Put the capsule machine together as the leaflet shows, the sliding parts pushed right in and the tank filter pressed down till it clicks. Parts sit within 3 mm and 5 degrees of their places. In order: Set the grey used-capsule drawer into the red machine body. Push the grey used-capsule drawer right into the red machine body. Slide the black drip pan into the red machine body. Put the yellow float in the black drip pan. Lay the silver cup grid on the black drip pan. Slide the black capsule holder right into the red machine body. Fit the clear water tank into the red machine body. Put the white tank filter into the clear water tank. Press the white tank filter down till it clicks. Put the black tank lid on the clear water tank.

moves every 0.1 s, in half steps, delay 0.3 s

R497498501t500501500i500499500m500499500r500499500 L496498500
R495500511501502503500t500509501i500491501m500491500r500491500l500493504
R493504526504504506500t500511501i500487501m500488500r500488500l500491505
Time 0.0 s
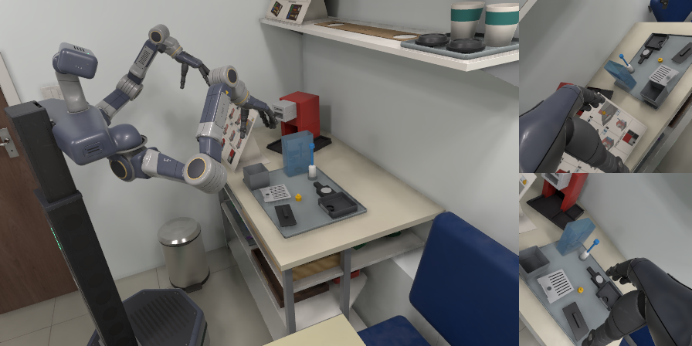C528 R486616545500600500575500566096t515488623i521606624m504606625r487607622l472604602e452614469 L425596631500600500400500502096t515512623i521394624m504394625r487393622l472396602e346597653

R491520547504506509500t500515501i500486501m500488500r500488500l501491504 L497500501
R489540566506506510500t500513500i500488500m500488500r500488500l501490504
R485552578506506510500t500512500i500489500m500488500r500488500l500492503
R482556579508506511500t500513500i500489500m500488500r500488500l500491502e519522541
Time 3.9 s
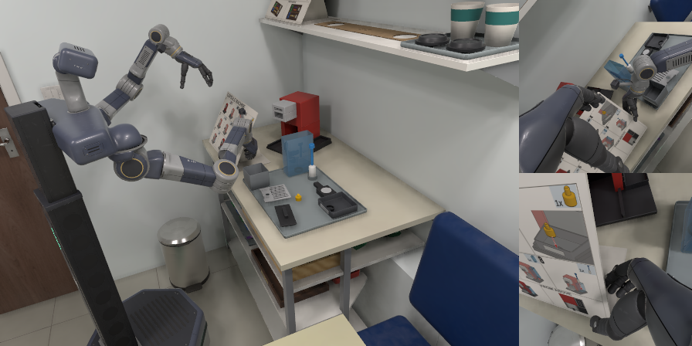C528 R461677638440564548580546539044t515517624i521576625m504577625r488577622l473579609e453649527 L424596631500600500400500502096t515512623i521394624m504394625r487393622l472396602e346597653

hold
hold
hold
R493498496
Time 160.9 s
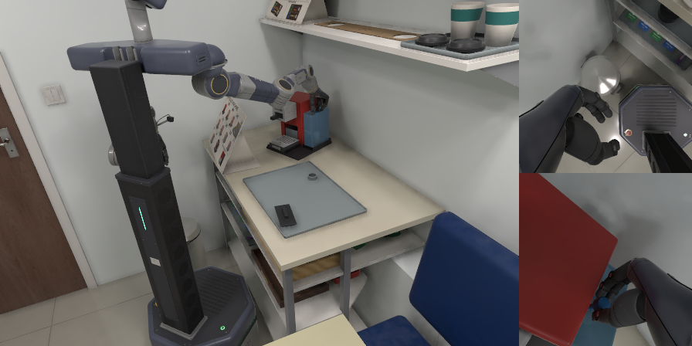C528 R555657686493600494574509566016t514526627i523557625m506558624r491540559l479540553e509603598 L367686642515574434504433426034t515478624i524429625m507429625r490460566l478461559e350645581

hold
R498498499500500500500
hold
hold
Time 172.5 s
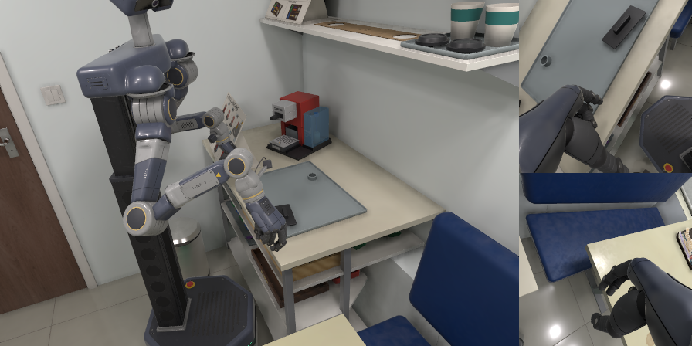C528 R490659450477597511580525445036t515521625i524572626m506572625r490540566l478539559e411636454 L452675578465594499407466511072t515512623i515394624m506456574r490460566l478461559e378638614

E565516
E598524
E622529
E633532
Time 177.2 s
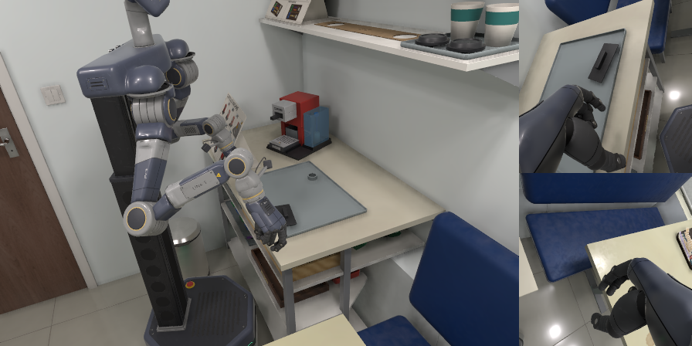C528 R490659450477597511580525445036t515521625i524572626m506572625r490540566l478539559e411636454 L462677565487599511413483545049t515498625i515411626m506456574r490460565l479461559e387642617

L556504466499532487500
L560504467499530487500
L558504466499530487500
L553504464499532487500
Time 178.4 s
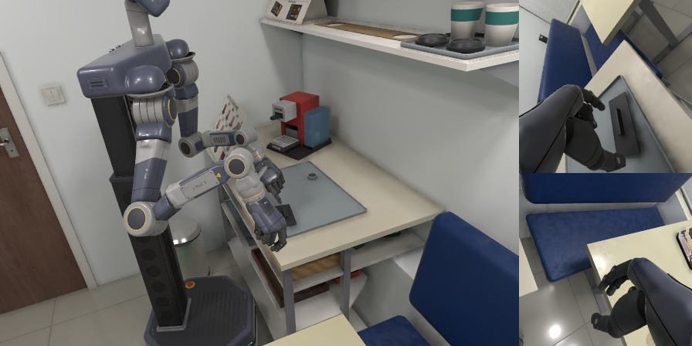C528 R490659450477597511580525445036t515521625i524572626m506572625r490540566l478539559e411636454 L498681540528595510465501594051t515498625i515408625m506456574r490460566l478461560e418651604

L501502494502516490500
L500504500501510494500
L499502502499506497500
hold
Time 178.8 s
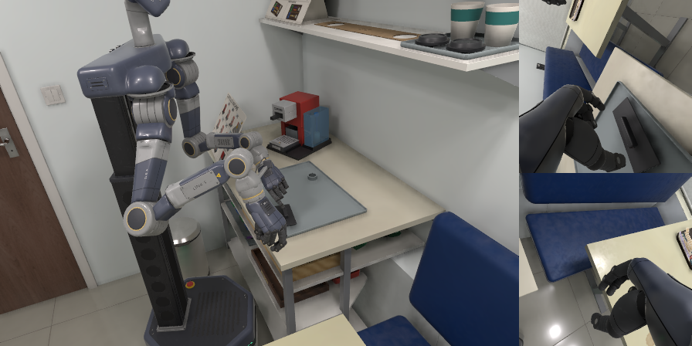C528 R490659450477597511580525445036t515521625i524572626m506572625r490540566l478539559e410636454 L501682536539592507481500598051t515498625i515408625m506456574r490460566l478461560e419651603

L499500502500500500500
hold
L497502501
L503518503
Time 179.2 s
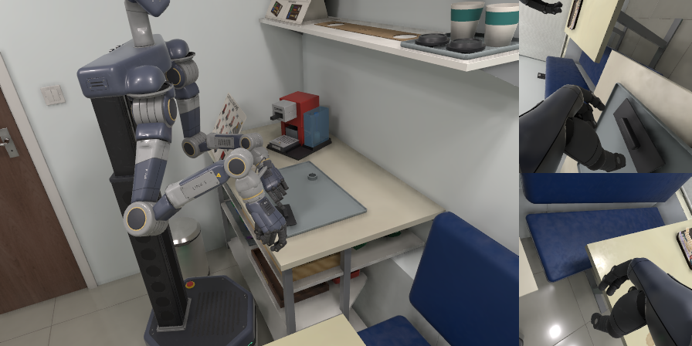C528 R490659450477597511580525445036t515521625i524572626m506572625r490540566l478539559e411636454 L501683535542591505487500599051t515498625i515408625m506456574r490460566l478461560e419651603

L509536504501498498500
L512542503
L510542502
L507538503
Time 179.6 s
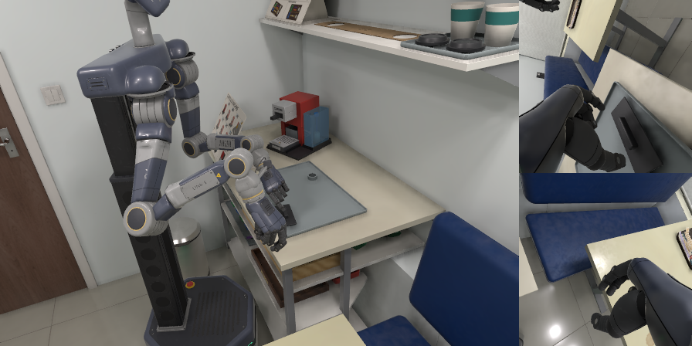C528 R490659450477597511580525445036t515521625i524572626m506572625r490540566l478539559e411636454 L503687536542591506486500599051t515498625i515408625m506456574r490460566l478461560e419651603

L506530502
L501516503
hold
hold
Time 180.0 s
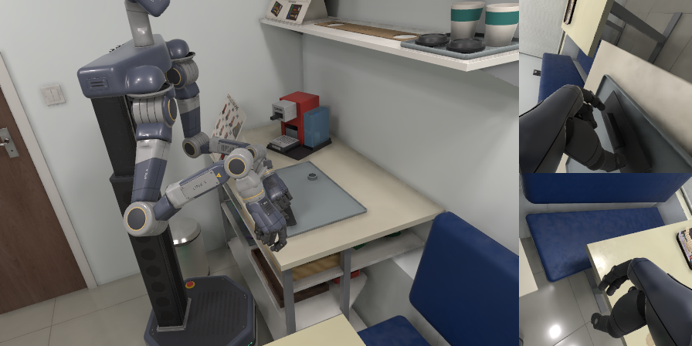C528 R491659450477597511580525445036t515521625i524572626m506572625r490540566l478539559e411636454 L505696536542591506486500599051t515498625i515408625m506456574r490460566l478461560e420651603

L499498502
Lt500498499i500505500
Lt500497500i500506500
Lt500496500i500506500
Lt500495500i500506500
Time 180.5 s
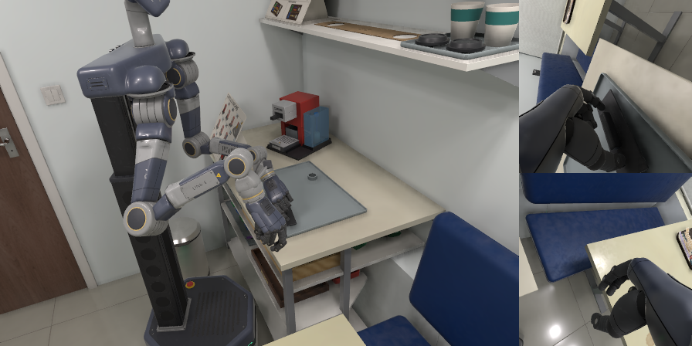C528 R490659450477597511580525445036t515521625i524572626m506572625r490540566l478539559e410636454 L505696536542590506486500599051t515498625i515408625m506456574r490460566l478461560e420651603

Li500506500
Lt500496500i500506500
Lt500496500i500505500
Lt500499500i500501500
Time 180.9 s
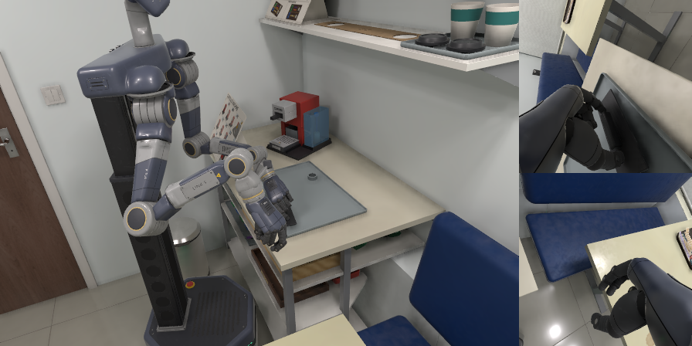C528 R490659450477597511580525445036t515521625i524572626m506572625r490540566l478539559e411636454 L505696536542590506486500599042t515493624i515416625m506456574r490460566l478461560e420651603

Lt501492500i501508500m500500499r500500499l501500499
Lt501483499i502516498m500500497r500500497l501500497
Lt501477497i502522496
Lm500500497r500500497l501500497
L497500501t501477497i502523496m500500497r500500497l501500497
Lm500500497
Lm500500497r500500497l500500498
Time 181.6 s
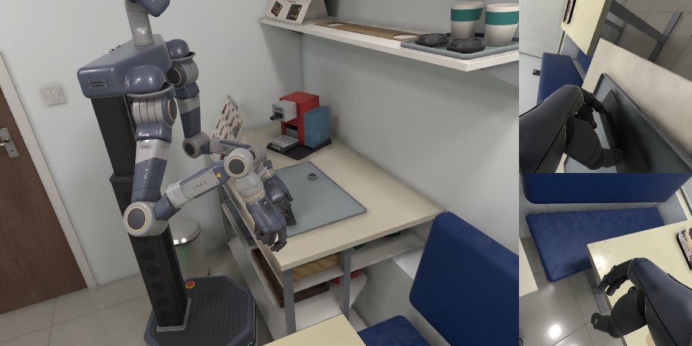C528 R490659450477597511580525445036t515521625i524572626m506572625r490540566l478539559e411636454 L505696536542590506486500599037t515490624i515421625m506456572r490460564l479461558e420651603

L497498501m500500497r500499497l500500498
L499486502
L499472502500498500500m500500497r500499497l500499498
L501464503500494500500
L503462503500492500500
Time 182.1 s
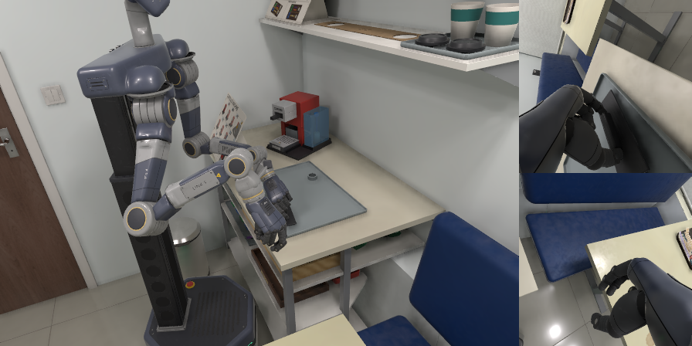C528 R490659450477597511580525445036t515521625i524572626m506572625r490540566l478539559e411636454 L505695536542591506486500599036t515490624i515421625m506456567r490459559l479461553e420651603

L507468505500490500500m500499498r500499499l500499499
L506476507500492500500
L502486505500496500500
L501496503500498500500r499499499l500499499
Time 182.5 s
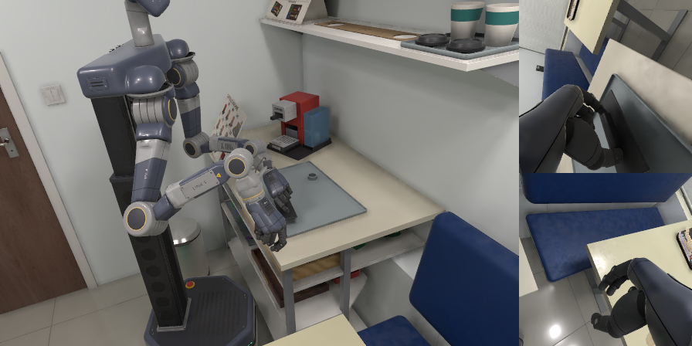C528 R490659450477597511580525445036t515521625i524572626m506572625r490540566l478539559e410636454 L506688536541591509480500598037t515490624i515421625m506456564r490459557l478460552e421651603

hold
hold
hold
hold
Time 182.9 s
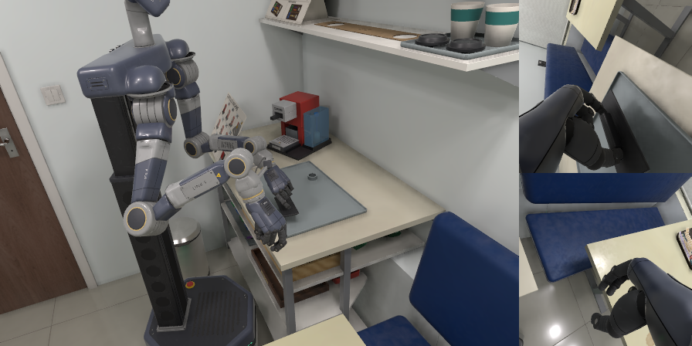C528 R490659450477597511580525445036t515521625i524572626m506572625r490540566l478539559e411636454 L507686537541591510478500598037t515490624i515421625m506455563r489458556l478458551e421651602

L512480507500492500500
L527460514500484500500
L542444523500476500500
L553436529500470500500
L558434538500466500500
L555436548500464500500
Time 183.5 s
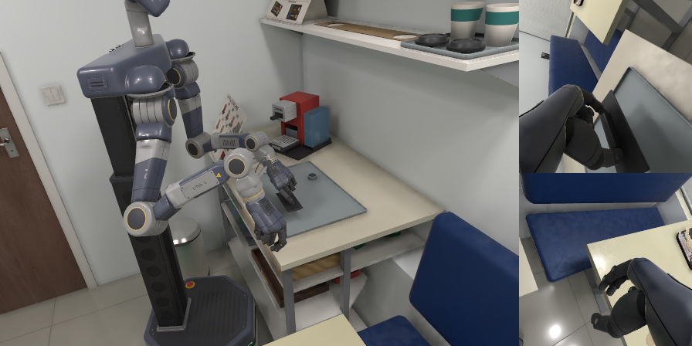C528 R490659450477597511580525445036t515521625i524572626m506572625r490540566l478539559e411636454 L512679540540591514468500595037t515490624i515421625m506455563r489458556l478458550e425650600

L550440556501464498500
L546444564501466498500
L542450573500466500500
L538454578500464500500
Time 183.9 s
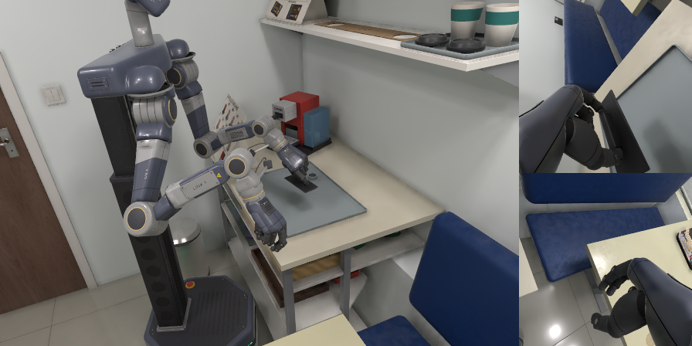C528 R491659450477597511580525445036t515521625i524572626m506572625r490540566l478539559e410636454 L525665550535591524444500583037t515490624i515421625m506455563r489458556l478458550e434649597

L535460585500464500500
L531464590500466500500
L527470594503466499500
L524472595503466499500
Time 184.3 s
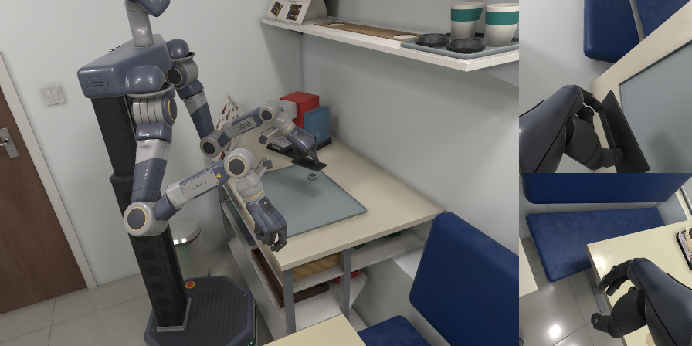C528 R491659450477597511580525445036t515521625i524572626m506572625r490540566l478539559e410636454 L534655567527591532424500565037t515490624i515421625m506455563r489458556l478458550e441647595

L523476597500466500500
L521478598500464500500
L520480600501464498500
L519482602500466500500
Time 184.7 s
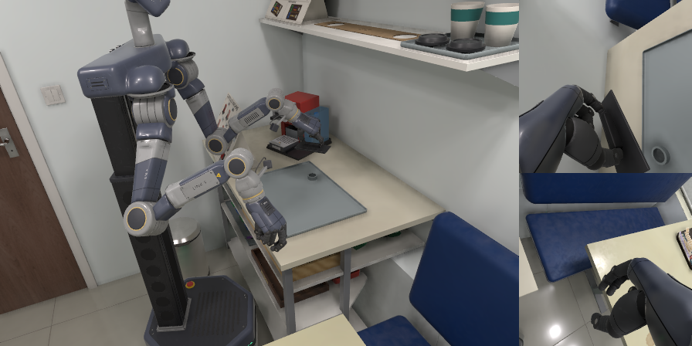C528 R490659450477597511580525445036t515521625i524572626m506572625r490540566l478539559e410636454 L539650585519591538411500546037t515490624i515421625m506455563r489458556l478458550e445645596

L518482599500466500500
L518484599501464498500e533482504
L517486601503466499500e535482504
L516488603502466501500
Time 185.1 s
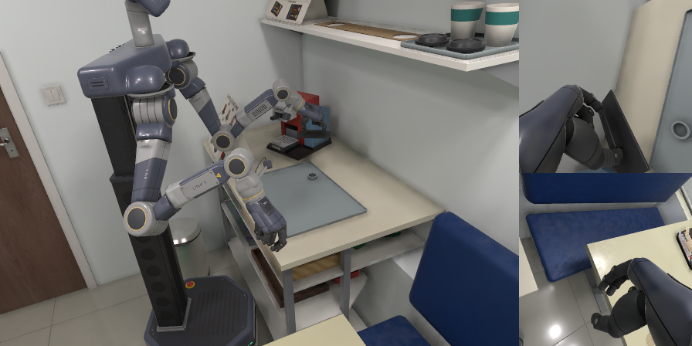C528 R490659450477597511580525445036t515521625i524572626m506572625r490540566l478539559e410636454 L543646607508591541402500520037t515490624i515421625m506455563r489458556l478458550e451643597

L514488602500466500500
L514488602501466498500
L514490602501464498500
L514490602501464498500
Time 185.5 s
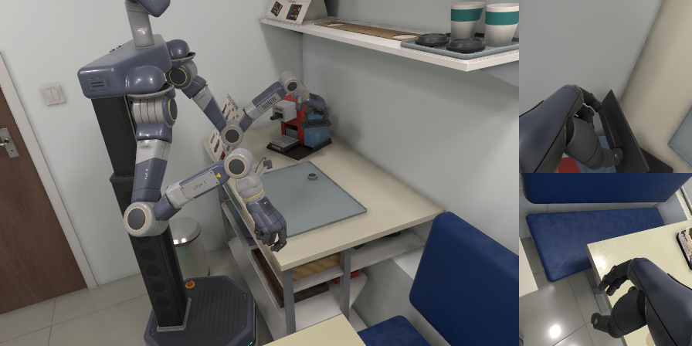C528 R490659450477597511580525445036t515521625i524572626m506572625r490540566l478539559e410636454 L547643630496591542400499493037t515490624i515421625m506455563r489458556l478458550e459639599

L514492604501466498500
L512494603503466499500
L510498602502466501500
L511500601500468500500
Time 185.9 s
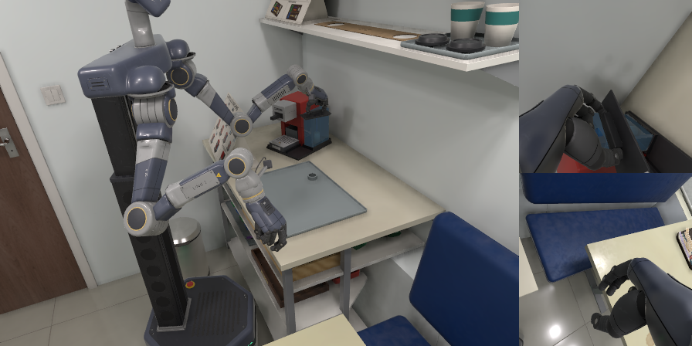C528 R491658450477597511580525445036t515521625i524572626m506572625r490540566l478539559e410636454 L551641655484591539407500464037t515490624i515421625m506455563r489458556l478458550e469630606

L510504592501470498500
L510508576501474498500
L509512554501482498500
L509512534503488499500
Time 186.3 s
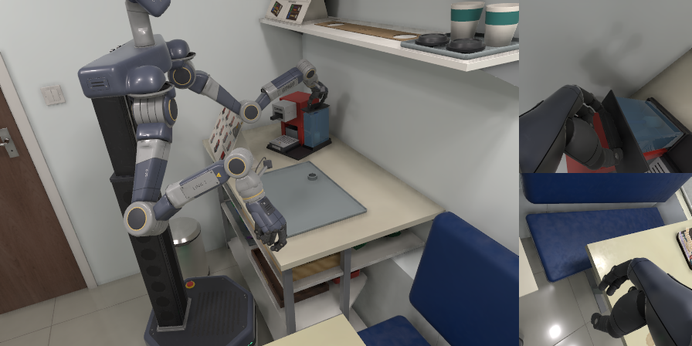C528 R491658450477597511580525445036t515521625i524572626m506572625r490540566l478539559e410636454 L554642677474590534419499442037t515490624i515421625m506455563r489458556l478458550e478620615

L504506515503494499500
hold
hold
hold
